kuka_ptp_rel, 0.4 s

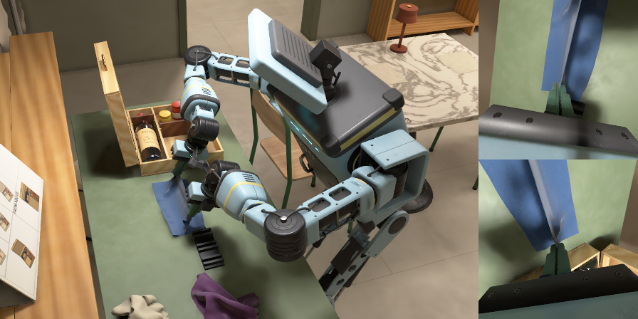R joints 119 53 -105 130 56 -88 1, 463 -267 64, 37 -24 -89, 90 -13 41, 2. L joints 113 14 -97 106 58 -67 -3, 492 -65 67, 37 -31 -87, -90 12 -42, 2. Torso joints 390. Base. Camera 888 1020 1192, -35 -70 -62, -90 43 3

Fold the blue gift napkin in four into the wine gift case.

R: PTP_REL {A1 -2.55, A2 0.11, A3 -1.40, A4 1.90, A5 -3.59, A6 0.09, A7 2.56}
R: GRIP(1.0)
L: PTP_REL {A1 -1.98, A2 0.14, A3 -1.39, A4 2.04, A5 -3.45, A6 -0.16, A7 2.71}
L: GRIP(0.3)
